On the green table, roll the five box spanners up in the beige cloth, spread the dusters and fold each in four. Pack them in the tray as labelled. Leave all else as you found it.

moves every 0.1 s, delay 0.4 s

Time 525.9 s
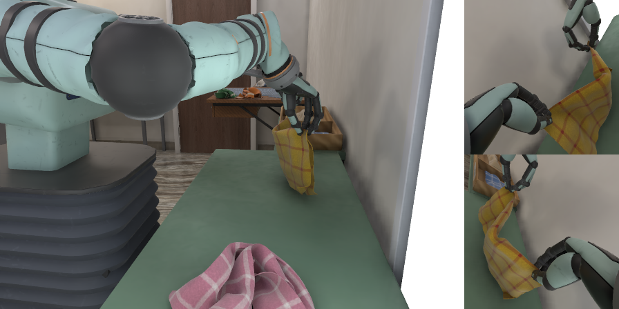C517 R532535413508600504591491541000t513536602i518547604m504549604e476501334 L535530462514599493411516544000t514464603i518457604m504456605e481506543

R507496490500514499500 L512500494500494501500
R507496490500514499500 L512500493500494501500
R506496490500514499500 L512499494500494500500
R506496490500514499500 L511499494500494500500
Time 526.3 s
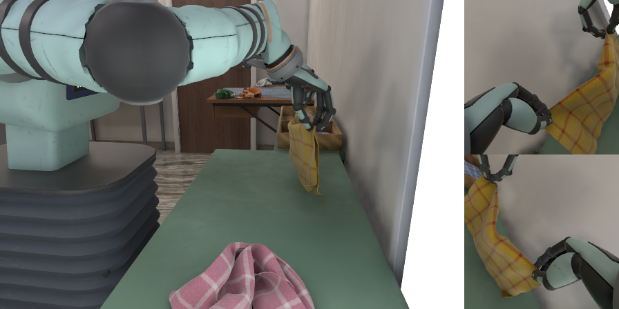C517 R535532407508600502597491522000t513536602i518547604m504549604e477497333 L540530460512599495407513535000t514464603i518457604m504456605e487506537

R507495490500514499500 L511499493500494501500
R505496492500510500500 L508499495501495500500
R501498496499504500500 L503499498
R499498499
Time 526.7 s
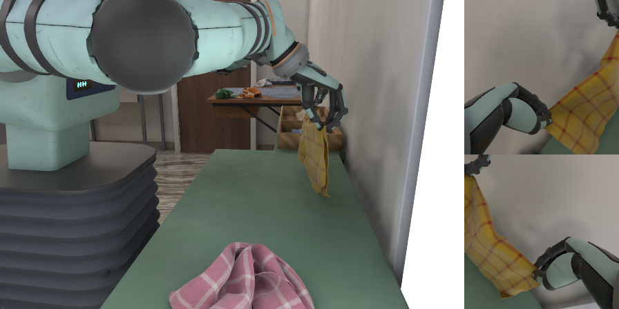C517 R539531403510600501600490501000t513536602i518547604m504549604e478495335 L546530457511599497404512526000t514464603i518457604m504456605e491507531

hold
hold
hold
hold
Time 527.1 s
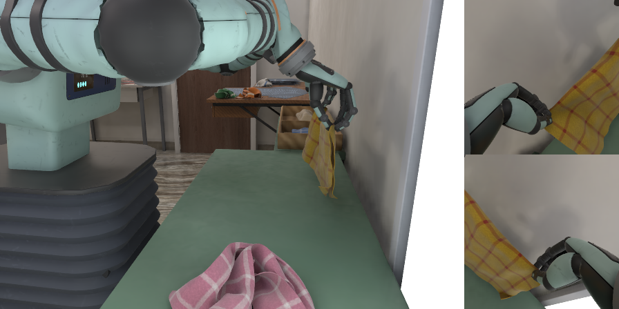C517 R541531400510599499599490489000t513536602i518547604m504549604e479494336 L550531456511599498403511521000t514464603i518457604m504456605e493506528

hold
Ri499494498
hold
hold
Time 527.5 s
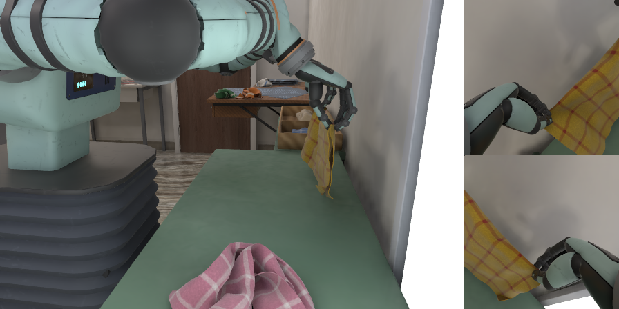C517 R541531400510599499599490489000t513536602i518547604m504549604e479494336 L549530456511599498403511521000t514464603i518457604m504456605e493507529

hold
hold
hold
hold
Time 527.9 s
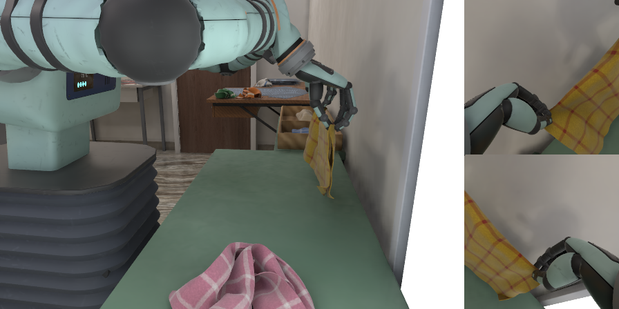C517 R541531400510599499599490489000t512536602i517547604m504549604e479494336 L549530456511599498403511521000t514464603i518457604m504456605e493507529

hold
hold
hold
R487499502501499502500 L487498502500501503500
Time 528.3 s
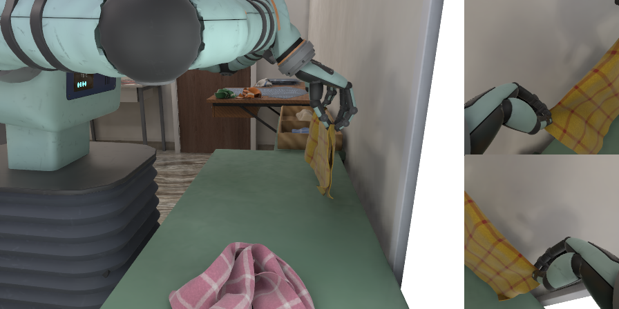C517 R541531400510599499599490489000t512536602i517547604m503549604e479494336 L549531456511599498403511521000t514464603i518457604m504456605e493507529

R475500504501498505500 L476498503501502505500
R471500505500498506500 L472498504502502506500
R471500504500499506500 L471498504501501506500
R472500504501499506500 L472498504501501506500
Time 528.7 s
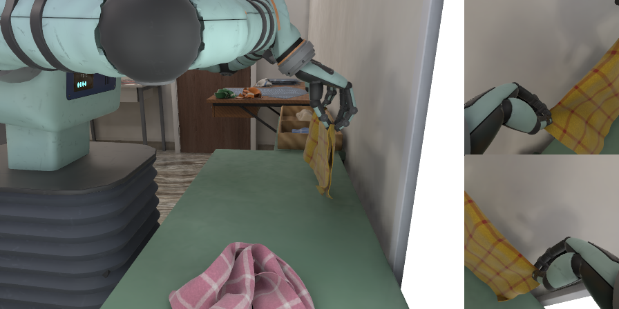C517 R539531401509600499599491490000t512536602i517547604m503549604e478494336 L547531456509600498403509521000t514464603i518457604m504456605e492506529

R472500504501498506500 L472499504502502507500
R472500504500498506500 L472499504502502507500e496495506
R473500504500498506500 L472498504501502506500
R474501504500499506500 L474500504501501506500
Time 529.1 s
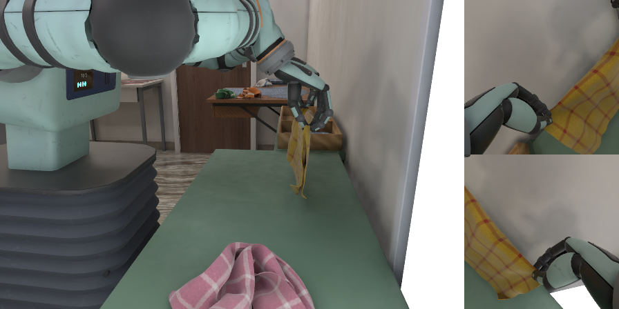C517 R526531403501600500600499492000t512536602i517547604m503549604e477492334 L535530458501600499403501524000t514464603i518457604m504456605e490503534

R476502504500500505500 L476502504502500506500
R478502503500500505500 L477502503502500505500
R478503503501500505500 L478502503501500505500
R478503503501500505500 L478502503501500505500
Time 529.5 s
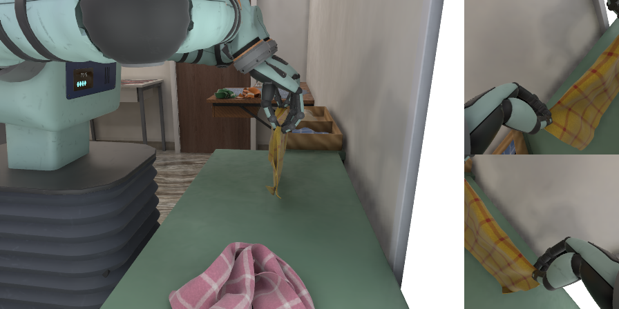C517 R516532404493600501600507494000t512536602i517547604m503549604e477489333 L525531460493600501404493526000t514464603i518457604m504456605e488500537

R477502503500500505500 L478502503501500505500
R477502503500500505500 L477502502501500505500
R480502503500500505500 L479502502502500504500
R487501502 L487501502
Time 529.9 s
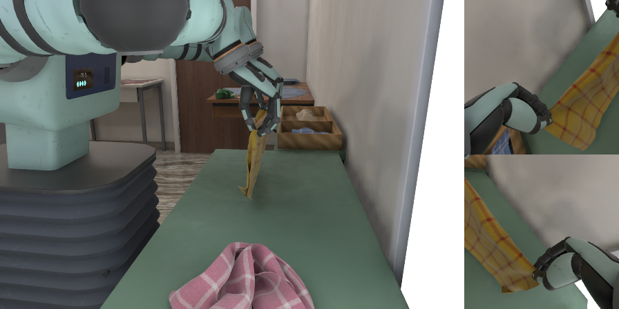C517 R505534406485599501599515494000t512536602i517547604m503549604e477487333 L513533462485599504405485526000t514464603i518457604m504456605e486497540

L495499500500500501500
hold
hold
hold
